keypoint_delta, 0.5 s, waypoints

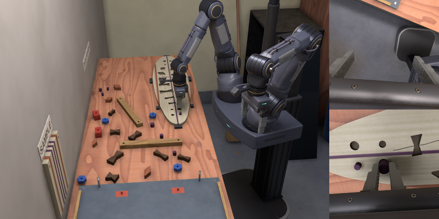R 57 1035 1640, 1 100 0, -10 0 100, 18. L 304 771 1102, 0 100 0, -33 0 95, 110. Base. Camera 1080, -1 54 84, 100 2 0

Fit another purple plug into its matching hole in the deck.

R500511500500499508501499491 L500500500 B500500500
